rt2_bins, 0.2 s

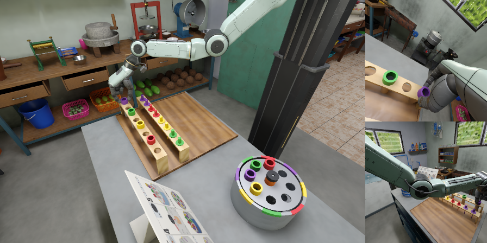R 781 -238 131, 0 0 -100, 100 -6 0, 16, tips 19 30 149, 20 77 150, 8 52 88, -14 48 78. Camera 840 594 648, -32 -69 -65, -90 43 0

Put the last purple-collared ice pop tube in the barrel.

0 129 128 135 128 128 128 255 128 129 128 129 127 128 128 129 127 128 128 127
